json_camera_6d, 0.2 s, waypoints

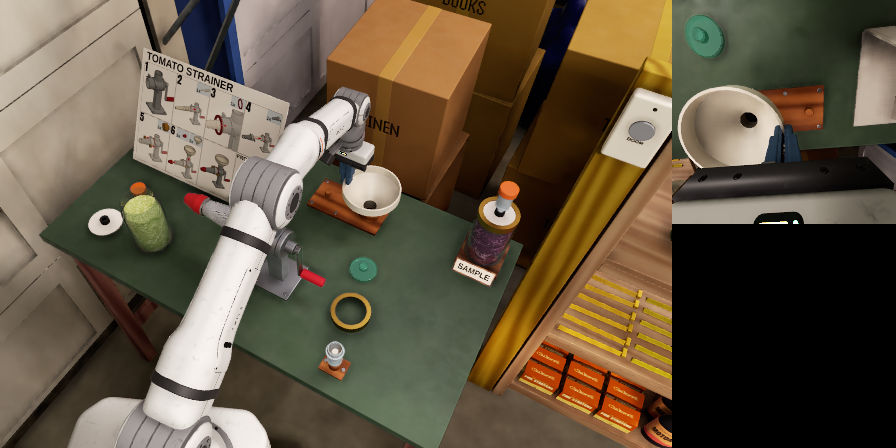R 26 -111 1326, -2 59 80, -88 -40 27, 2. Camera 1111, 2 -59 -81
{"arm": {"position": [0.026, -0.111, 1.326], "rotation": [-0.482, 0.699, -0.529, -0.876, -0.398, 0.274], "gripper": 0.002}}

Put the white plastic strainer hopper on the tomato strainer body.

{"arm": {"position": [0.026, -0.111, 1.325], "rotation": [-0.481, 0.700, -0.528, -0.877, -0.395, 0.275], "gripper": 0.003}}
